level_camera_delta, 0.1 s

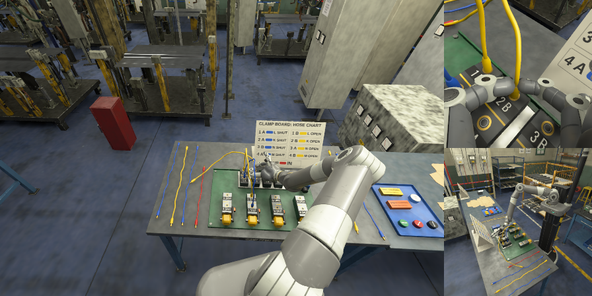R 196 906 745, -53 47 71, 77 -8 63, 2, tips 0 -16 157, 30 105 171, 0 9 159, -30 106 171. Base. Head -13 45. Camera 995, 0 71 71, 100 0 0

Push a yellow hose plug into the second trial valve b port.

R500507500499500499498t500516490i500497501m500475482r500499500 B500500500
